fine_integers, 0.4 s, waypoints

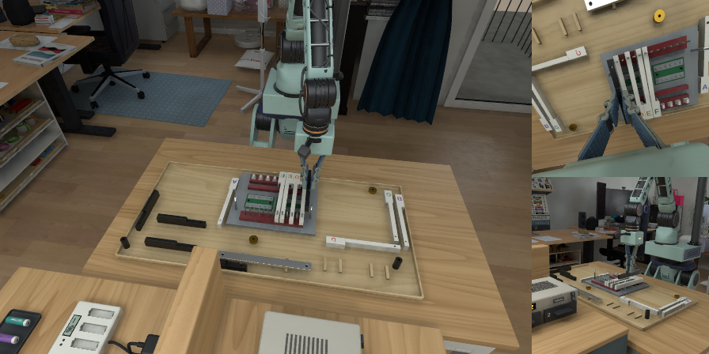R 445 82 124, 0 1 -100, -1 -100 -1, 10. Base. Camera 1150 57 779, -73 -10 -68, -14 99 0
44460,8196,12379,-31340,158,6,962,0,0,0

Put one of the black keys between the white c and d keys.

44482,5583,11187,-31422,152,31,0,-2,0,1
